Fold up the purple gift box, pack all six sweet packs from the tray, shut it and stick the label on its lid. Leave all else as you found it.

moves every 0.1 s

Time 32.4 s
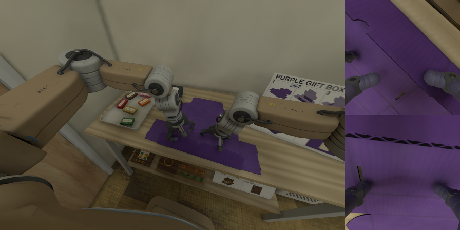C545 R552627336506592539403496523081t500451645i500549647e586542278 L512616329528596507413528459052t500534632i500466634e442536327 E519545

L504507513
L502505506t500498500
Ri500505501 Lt500498501
Lt500499502
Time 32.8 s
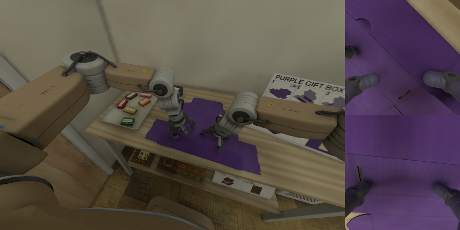C545 R552627336506592539403497524081t500451646i500549647e586542278 L514619333528596507413528459051t500533631i500466634e443537327 E519545

hold
L500500501
L497495494
Rt500498501 L494490484501500499500
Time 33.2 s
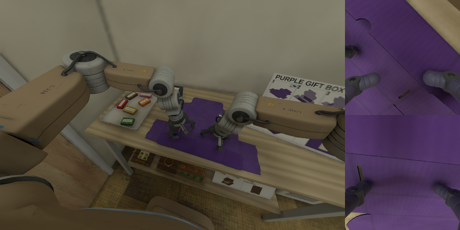C545 R552627336507592538403497524081t500451646i500549647e585542278 L513618333528596508413528459050t500532632i500466634e443536327 E519545

L492489475t500500501
L490491470t500502501
Ri500505501 L485489470t500502501
Rt500498500 L479487474499500501500t500505504i500497504
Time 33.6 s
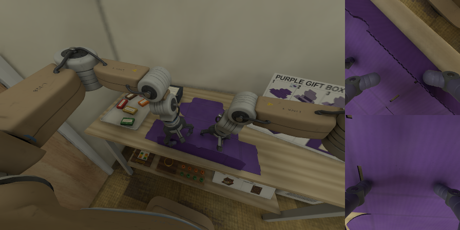C545 R552627336507592538403497524081t500451646i500549647e585542278 L509614322529595509414530459051t500533633i500466634e439534327 E519545

L471488484498500502500t500506505e479489499
L464491493496500505500t500504503i500498503e473489499
L460492499495500506500t500501501e470488497
L462493500495500506500t500499499e472484495
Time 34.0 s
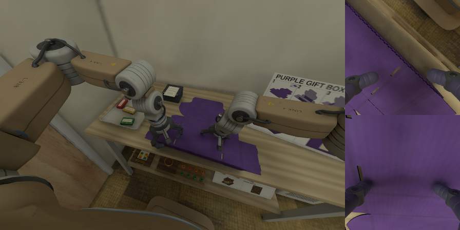C545 R552627336507592538403497524081t500451646i500549646e585542278 L495609318524597505412524458059t500538637i500463637e429529326 E519545

Rt500498500i500505501 L475495500e483487495
L490498499498500502500
Rt500498500
L501499499
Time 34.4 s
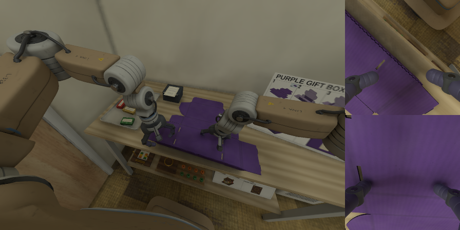C545 R552627336507592538403497524081t500451646i500549646e585542278 L489608318521598502412520457058t500537637i500463637e424526325 E519545

L501501500
L500515504
L499530509500501500500
L501535513
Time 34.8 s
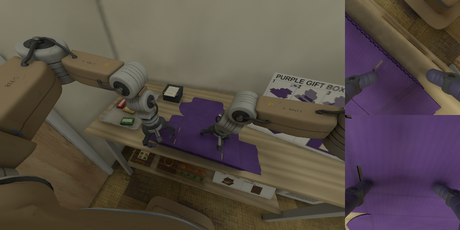C545 R552627336507592538403497524082t500451646i500549646e585542278 L489615320521598501412519458058t500537637i500463637e424530326 E519545

L504530518t500498498i500503497
L508520527t500498500i500504500
L513511536t500494499i500510498
Ri500506502 L524499537t500499498i500499500e525499502
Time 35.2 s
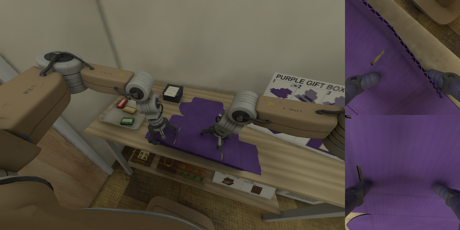C545 R552627336507592538403497524082t500451646i500549646e586542278 L492624331521598500411519458051t500535636i500467636e428537327 E519545

L533491529501501500500t500497500i500505498e535493502
L540493515502503500500t500492498i500512495e541495499
L541498499503506500500t500489498i500516494e540501498
L538501484504513500500t500486495i500519492e535501496
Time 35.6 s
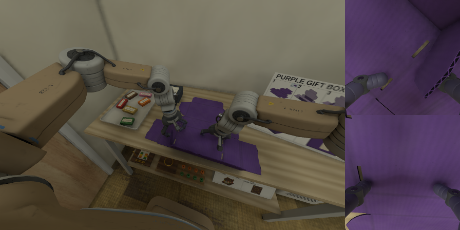C545 R552627336507592538403497524081t500451646i500549646e585542278 L506623338520598501409519462034t500528634i500478632e443536326 E519545

Re492504502 L534502473505520500500t500492498i500510497e532500494
L524506465505523500500t500505501i500494501e523501495
Rt500497501 L516508460505522499500t500503498e516502497
L506508464504518500500
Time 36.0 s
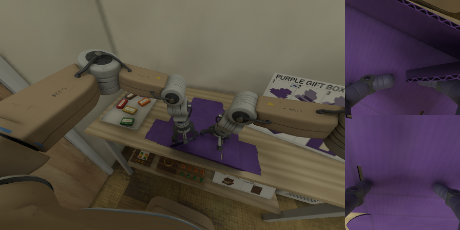C545 R552627336507592538403497524081t500451646i500549647e585541278 L517626325521598502402521492028t500525632i500481630e453536324 E519545

Ri500506501 L502502475503512500500t500499496
L500499487501506500500
L499498497t500502499i500497500
L498494517499498500500
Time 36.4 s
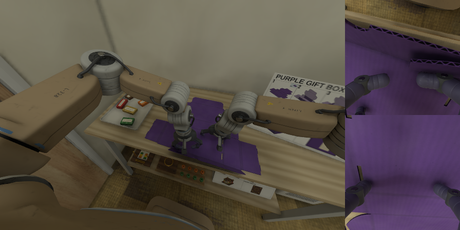C545 R552627336507592538403497524081t500451646i500549647e585541278 L518626318521598502402521504030t500524629i500477631e455536324 E519545

Rt500497500 L495488537499496500500t500505501i500495500
L485483544499495500500t500505501
L474482540499496500500t500502501
L464484535500499500500i500499500e469488504
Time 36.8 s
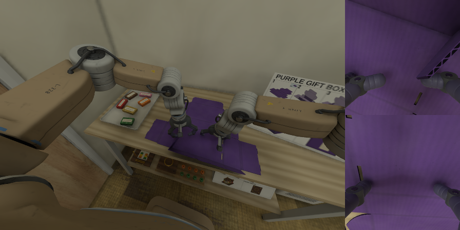C545 R552627336507592538403497524081t500451646i500549647e585541278 L512620334521598501402521498041t500529629i500472631e448533325 E519545

L460486533502503500500e466488503
L471492538508508499500e476491501
Rt500497500i500507501 L487497544515513499500
L496499547518515499500
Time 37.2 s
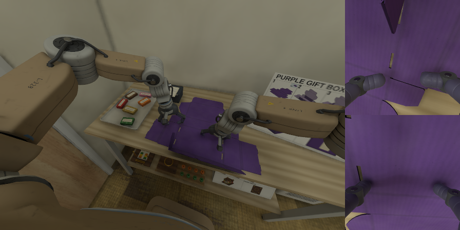C545 R552627336507592538403497524082t500450646i500549646e585541278 L501617351523597509403522511040t500529630i500472631e438529326 E519545

L498499548519515499500
L497500549520515499500
L497500545518513498500
L498500528512508499500
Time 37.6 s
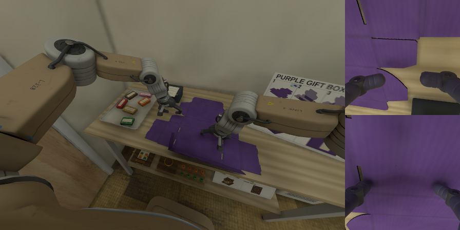C545 R552627336507592538403497524082t500451646i500549646e585541278 L499617371528592528408517536040t500529630i500472631e436531326 E519545

L500499510
Rt500497500
hold
hold
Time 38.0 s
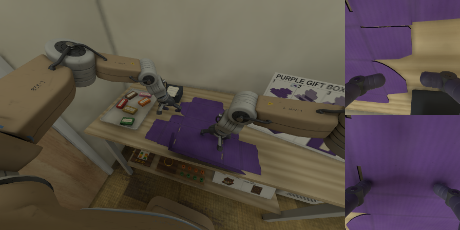C545 R552627336507592538403497524082t500450646i500549646e585541278 L499617374529590532409516539040t500529630i500472631e436531326 E519545

hold
L502517498
Ri500508501 L503533498e509520501
L503534498e510520501
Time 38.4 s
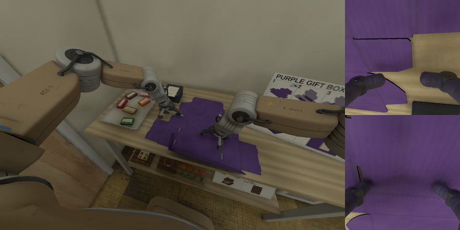C545 R552627336507592538403497524082t500450646i500549646e585541278 L500626374529590531409515539040t500529630i500472631e437535327 E519545

L504521498
L503512497
L504506497
L506501497
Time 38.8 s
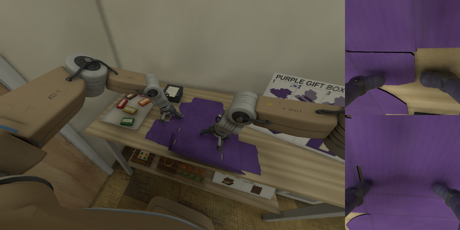C545 R552627336507592538403497524082t500450646i500549646e585541278 L501631373529590532409515539040t500528629i500472631e440540327 E519545

L508501496t500500501
L508501497
L507500497t500500502
L506499497
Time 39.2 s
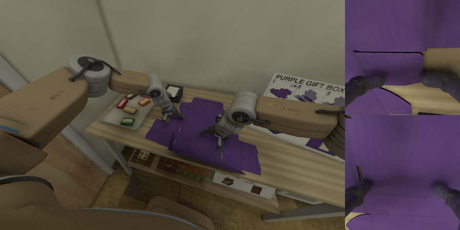C545 R552627336507592538403497524082t500450646i500549646e585541278 L504631373528590532409515539042t500530630i500472631e442540327 E519545

L505498498
L504494498t500497501
Ri500509501 L504489498
L504483499t500495499
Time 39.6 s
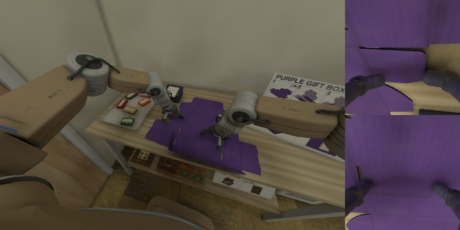C545 R552627336507592538403497524082t500450646i500549646e585541278 L504628372529590532409515539043t500532632i500472631e442539326 E519545

L506480498500501499500t500494499
L510478496t500494498
L515475494t500493498
L523475492499501498500t500493497
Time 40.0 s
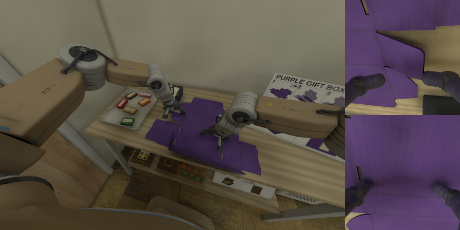C545 R552627336507592538403497524082t500450646i500549646e586541278 L507619371529590532409515539042t500531631i500472631e442534326 E519545

L529477489499502496500t500492497
L534485486498503494500
Rt500498500 L535494485497504494500e514502498
L535504484496504493500t500498502e516508498
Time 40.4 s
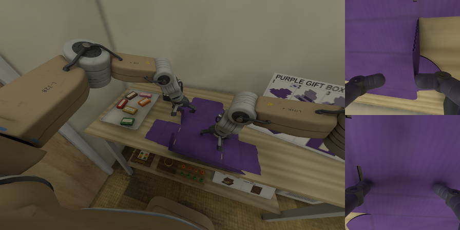C545 R552627336507592538403497524082t500451646i500549646e585541278 L520613367537588528412523543033t500522626i500472631e447531325 E519545

Rt500498501 L533511484497504492500t500502503e512514500
L532518486497503491500t500504504e513520500
L529522488498503492500t500504502
L521525491498503494500t500504502
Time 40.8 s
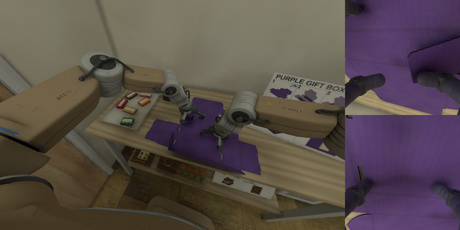C545 R552627336507592538403498524082t500451646i500549646e585541278 L533621361547585523417534545037t500526630i500472631e453538324 E519545

L514523494499502495500t500503501
Rt500497500 L507515496t500503501
Ri500508502 L501504499t500502500
L492486502500500501500
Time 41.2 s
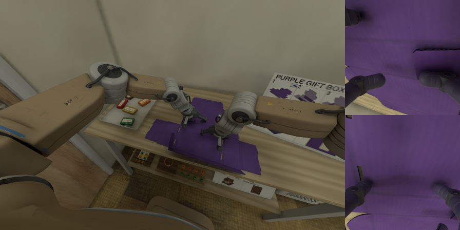C545 R552627336507592538403497524082t500451646i500549647e585541278 L535626360550584522419536546039t500528630i500472631e455544324 E519545

Rt500497500 L482472506501499503500
L471469511502498505500t500501500
L463476513502497506500t500500499
Rt500501500i500500501 L459477512502496507500t500499499
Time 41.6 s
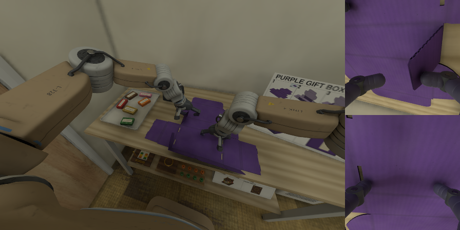C545 R552627336506592538403497524081t500451646i500549647e585541278 L523615365544586526415530544040t500529630i500472631e447535326 E519545

Rt500506500i500492500 L457477509501496508500e478476500
Rt500508500i500489500 L454487500497498508500e477478499
Rt500507500i500490500 L451500490492499508500e474487499
Rt500505500i500492500 L450506486490499508500e474496500
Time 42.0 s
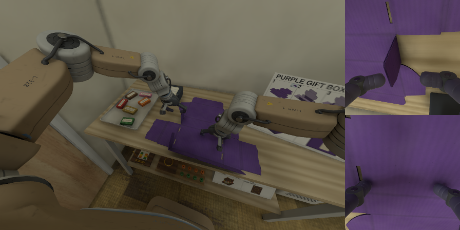C545 R552627336507592538403498524081t500451646i500548646e585541278 L506611365535591523412523541040t500528630i500472631e436527325 E519545

Rt500504500i500495501 L449508484489499508500e474498499
Rt500503500i500496501 L450508484488499508500
Rt500503501i500497502 L449509484488500508500
Rt500502501i500498502 L450508485488500508500
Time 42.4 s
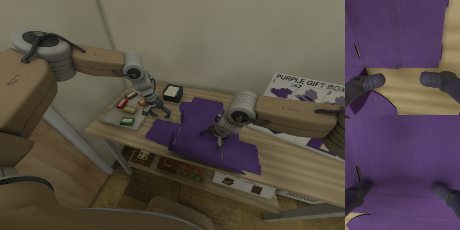C545 R552627336507592538403498524081t500450645i500549645e585541278 L485615358525596509409520536040t500528630i500472631e425526325 E519545

L453508485489499507500
L470504489493499505500
Ri500499502
hold
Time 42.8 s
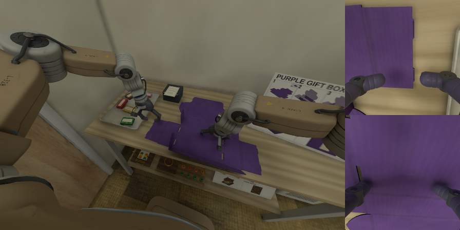C545 R552627336508592538403498524081t500451646i500549645e585541278 L472617354518598499407517534040t500528630i500472631e419526324 E519545

Rt500501500
L500502500
L501517499
L503532498
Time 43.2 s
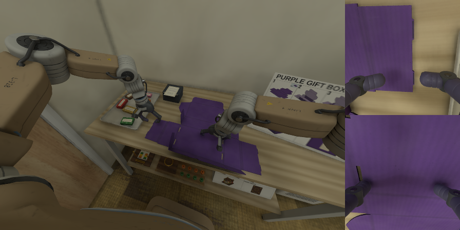C545 R552627336507592538403498524081t500451645i500549645e585541278 L472622354518598499407517534040t500528630i500472631e420528324 E519545

L503533497
L503522498
L504511498e505506502
L505505498e506502501
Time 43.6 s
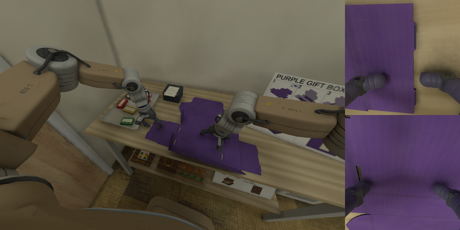C545 R552627336507592538403498524081t500450645i500549645e585541278 L473631353518598499407517534039t500528629i500472631e422535325 E519545

L506501498e506499501
L507500496e506501500
L508500496t500501502
L507499496
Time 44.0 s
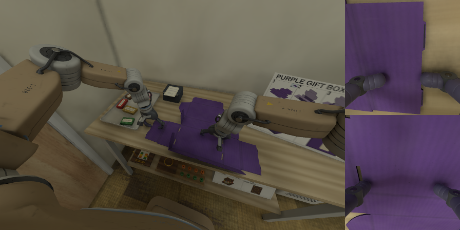C545 R552627336507592538403498524082t500450645i500548645e585541278 L475631353517598500407516534040t500529629i500472631e424534326 E519545

L506499497
L505498498t500498501
L504494498
L503489498t500496500
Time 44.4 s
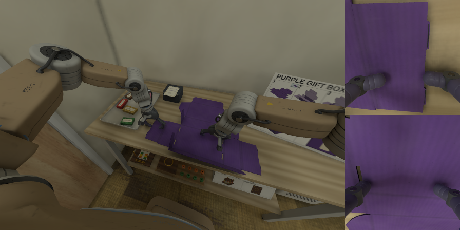C545 R552627336507592538403498524082t500450645i500548645e585541278 L476629352517599499407516534044t500532632i500472631e425533326 E519545

L504484498t500494499
L506481497
L511479496t500493498
L515478494t500492498
